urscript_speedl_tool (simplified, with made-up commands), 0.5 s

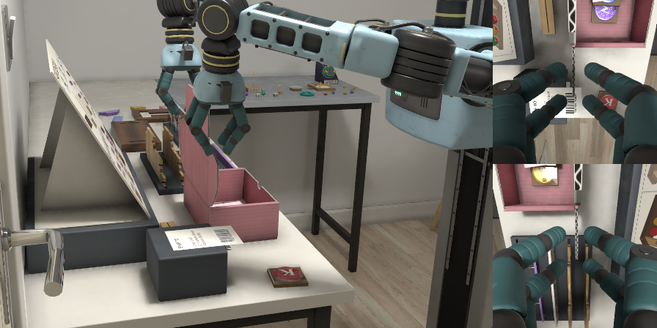R -126 301 1326, 5 99 -16, -95 0 -30, 16, tips 19 -16 131, 19 16 131, -19 16 131, -19 -16 131. L -44 300 1061, -5 99 16, 96 0 30, 16, tips 19 16 131, 19 -16 131, -19 -16 131, -19 16 131. Base. Camera 508, 1 30 95, 100 -3 0

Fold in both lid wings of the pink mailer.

right: speedl(in_tool([0.003, 0.000, 0.031, 0.00, 0.00, 0.00]), a=5)
right: rq_move(218)
right: set_thumb([0.000, 0.000, 0.000])
right: set_index([0.000, 0.000, 0.000])
right: set_middle([0.000, 0.000, 0.000])
right: set_ring([0.000, 0.000, 0.000])
left: speedl(in_tool([-0.002, -0.001, 0.031, 0.00, 0.00, 0.00]), a=5)
left: rq_move(220)
left: set_thumb([0.000, 0.000, 0.000])
left: set_index([0.000, 0.000, 0.000])
left: set_middle([0.000, 0.000, 0.000])
left: set_ring([0.000, 0.000, 0.000])
set_base([0.000, 0.000, 0.000])
